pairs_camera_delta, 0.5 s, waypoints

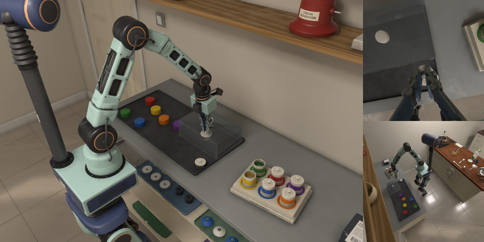R 113 33 1436, 14 74 66, 70 40 -59, 10. Base. Camera 1865, -5 -81 -59

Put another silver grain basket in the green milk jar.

position x=+163 y=+60 z=-78 rotation rx=+0.9 ry=+19.3 rz=+13.3 grip=-10 | base forward=+0 left=+0 turn_left=+0.0
